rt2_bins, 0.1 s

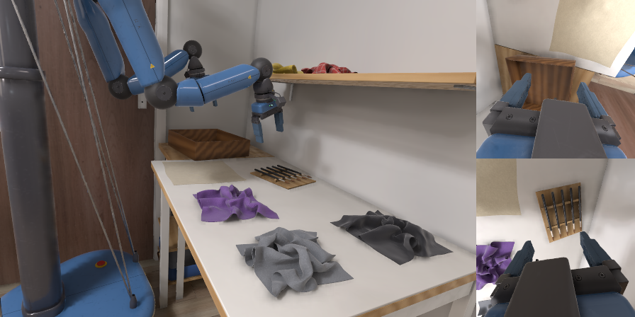R 594 -298 183, 34 4 -94, 93 12 34, 94. L 489 29 243, 25 -4 -97, -96 14 -26, 94. Base. Camera -46 -1047 336, 55 80 -25, 83 -54 8

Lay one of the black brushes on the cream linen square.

0 128 128 126 128 128 128 0 127 128 126 128 128 128 0 128 128 128
